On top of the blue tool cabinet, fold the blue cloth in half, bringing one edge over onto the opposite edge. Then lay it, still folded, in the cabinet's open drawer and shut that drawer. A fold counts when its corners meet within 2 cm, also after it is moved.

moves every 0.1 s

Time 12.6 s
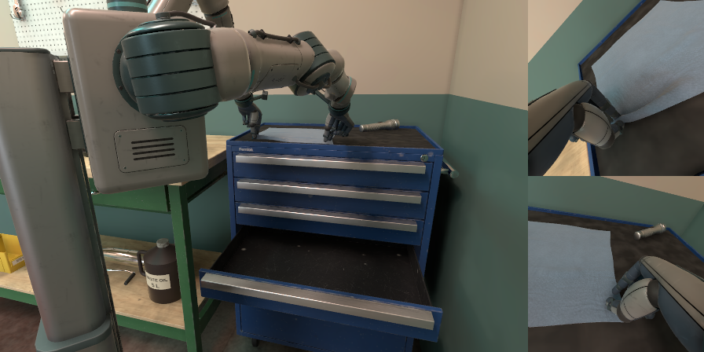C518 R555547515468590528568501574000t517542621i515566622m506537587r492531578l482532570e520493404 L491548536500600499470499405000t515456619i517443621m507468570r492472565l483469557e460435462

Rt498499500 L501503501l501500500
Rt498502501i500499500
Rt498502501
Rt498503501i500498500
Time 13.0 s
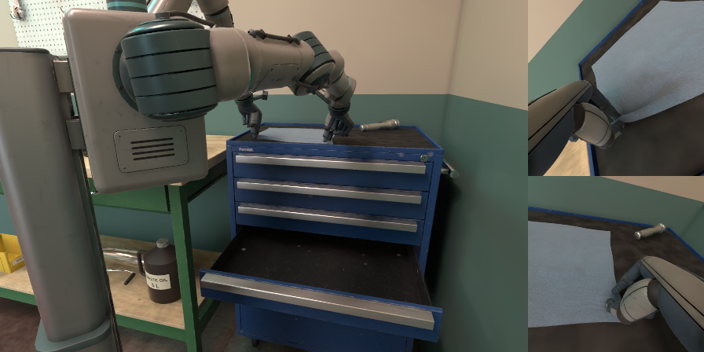C518 R555547515468590528568501574000t516540622i515565623m506536587r492531578l482532570e520493404 L491548536500600500470500404000t515456619i517442621m507468570r492471564l483469556e460435462

Rt498503500i500497499 L501504501
Rt499504500i501496499
Rt498505500i500498500
R500504501i499503501
Rt498506499
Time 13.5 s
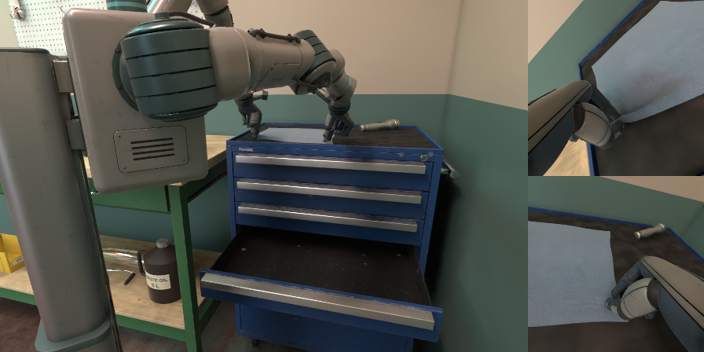C518 R555547515468590528568501574000t517542623i516563622m506537588r492531578l482532570e521492404 L491548536500600500470500404000t515456619i517443621m507468570r492471564l483469556e460435462

Rt498506499i500498500
hold
Ri501495499
Rt498506498i501495499
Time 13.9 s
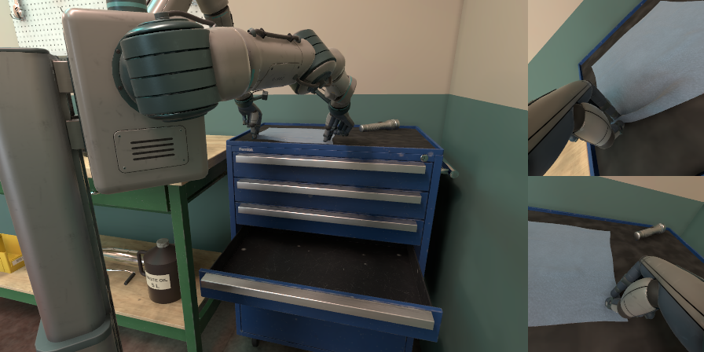C518 R555547515468590528568501574000t517542624i516559622m506538588r492531578l482532570e521492404 L491548536500600500470500404000t515456619i517442621m507468570r492471564l483469556e460435462

R500504502
Ri500499500
R501504501t498502499i500498500
Ri500498499
Rt498502499i501496499
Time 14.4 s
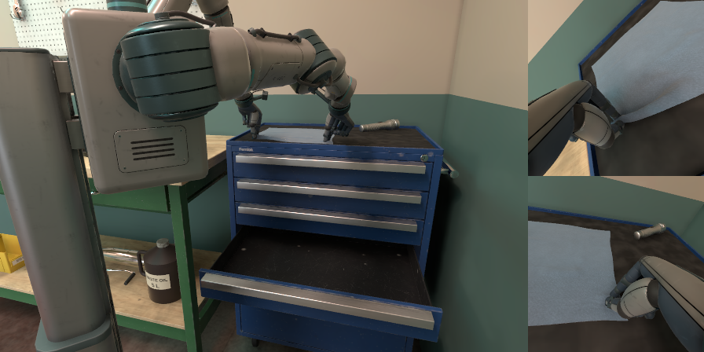C518 R555547515468590528567501574000t518543623i517556621m506537588r492531578l482532570e521492404 L491548536500600500470500404000t515456619i517443621m507468570r492471564l483469556e460435462

R500504502
Rt497502499i500501500 L501503501
R500504501i500499500
hold
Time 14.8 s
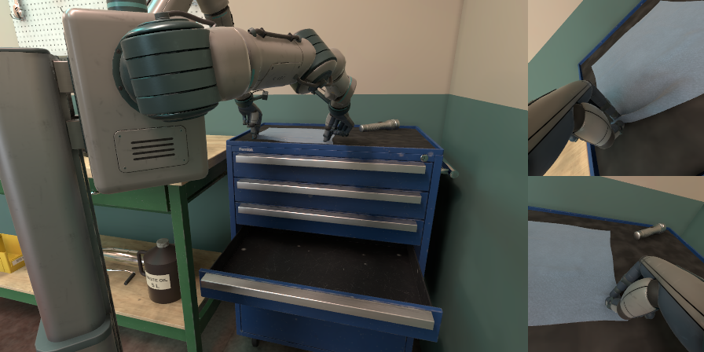C518 R555547515468590528567501574000t518543623i517556621m506537587r492531578l482532570e521492404 L491548536500600500470500404000t515456619i517443621m507468570r492471564l483469556e460436462

Rt498501499i499500500
Rt497501499i500497499 L500504501
Ri501496499
Rt497500499
Ri500498500
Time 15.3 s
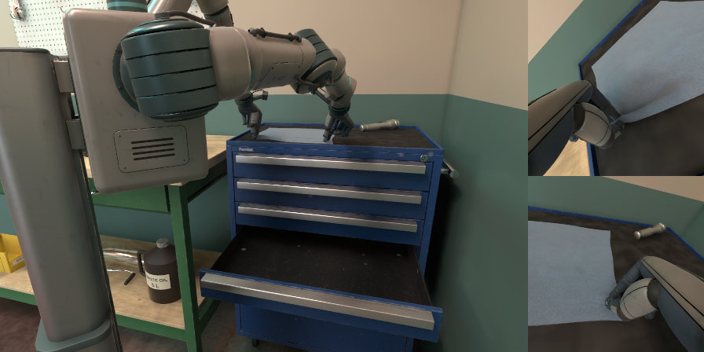C518 R555547515468590528567501574000t518542622i517554621m506537587r492531578l482532570e521492404 L491548536500600500470500404000t515456619i517443621m507468570r492471564l483469556e460435462

Ri500496499
Rt497499500i500496499
R501501501i501496499 L500502500
R501495501i501496499 L500496500500500500500
R500487501t498504499i501496499r500500499 L500488501501500499500
R500480500t500517493i502485494m500499497r500499497l501500498 L500480500502500498500
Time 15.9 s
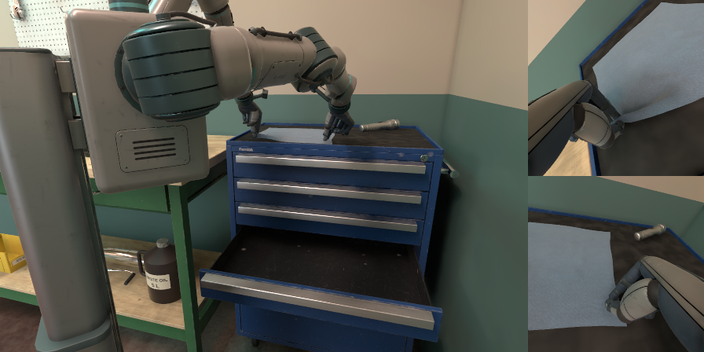C518 R555545515468590528567501574000t517540622i518552620m506536587r492531578l482532570e521490404 L491546537501600500470500405000t515456619i517442621m507468570r492471564l483469556e460434460

R500478499t502527486i504476488m500498496r500499496l502499496 L500478499502501498500
R500481499t503530483i504473484m500498496r500499496 L500481499502500499500
R501488500t499511496i497495498m500498496r500499496l502499496 L500488500501500500500
R501495501t500509497i499497498m501498496r500499496l501500497
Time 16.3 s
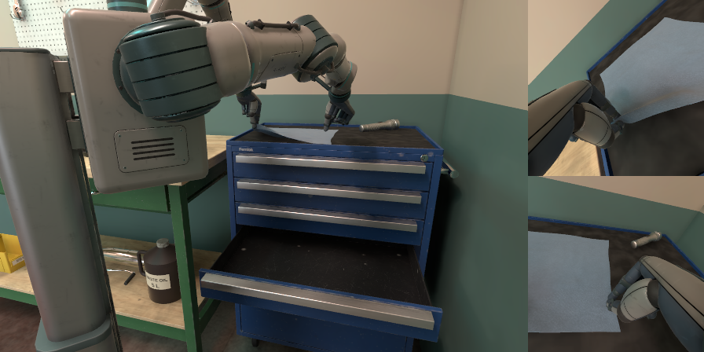C518 R555537515468591528567501574000t515541622i518549619m506536585r492530575l483531566e521486403 L491538536502600503470503405000t515456619i517442621m507468570r492471564l483469556e460433453

Rt501512495i501494497m501498496r500499496l501499496 L500499501
Rt501512495m501498496r500499496l501500496
Rt500506498i500498499m500498496r500499496l501500496
Ri500499499m500498496r500499496
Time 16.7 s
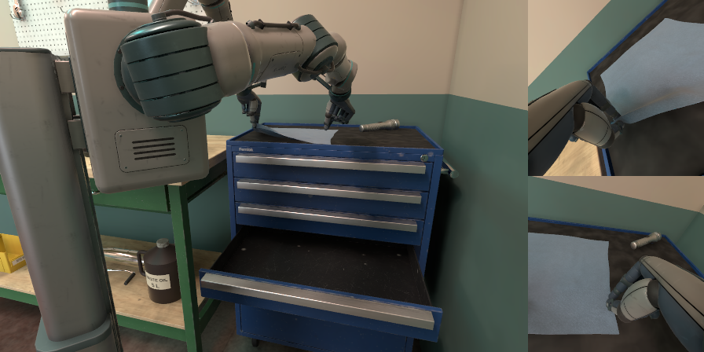C518 R555537515468590528567501574000t515541622i518551619m506535583r492529570l484530561e521486403 L491538536502600503470503405000t515456619i517442621m507468570r492471564l483469556e460433452

Rm500498496r500500497l500501500
Rm501499496r500501498l500501502
R500500500t500505498m501499496r499501500l500501503
Rt499501500i498515503m500502505r499502510l499502511
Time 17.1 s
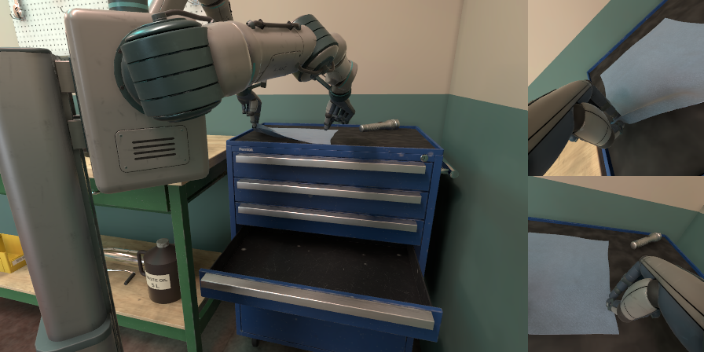C518 R555537515468590528567501574000t515541622i518553619m506535581r492529569l483531561e521486403 L491538537502600503470503405000t515456619i517442621m507468570r492471564l483469556e460433453

Rr499502509l499501510
hold
Ri499507501
Ri499504501
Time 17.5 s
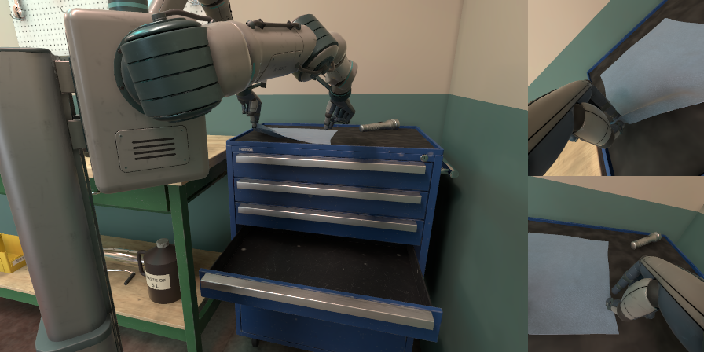C518 R555537515468590528567501574000t516542622i516568622m506536585r491531578l482532570e521486403 L491538536502600503470503405000t515456619i517442621m507468570r492471564l483469556e460433453

hold
Rt499504498m500500501r500500499l501500500
Rt498501499i500497499m500500502
Rt498501500i501495500
Ri500496500l500501501
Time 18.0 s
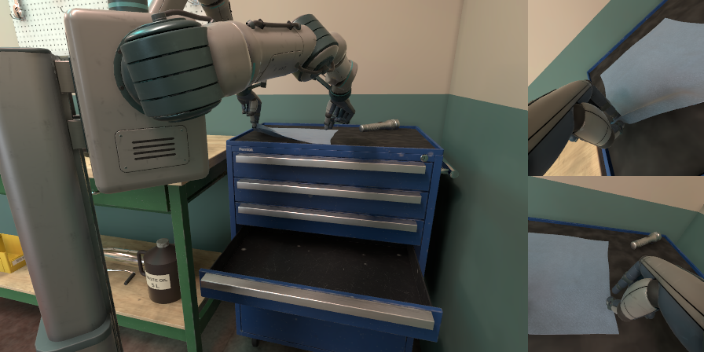C518 R555537515468590528567501574000t516543622i515567623m506536586r491531578l482532570e521486403 L491538536502600503470503405000t515456619i517442621m507468570r492471564l483469556e460433453

Ri500501500
Ri500499500
hold
Rt497499500i500499500
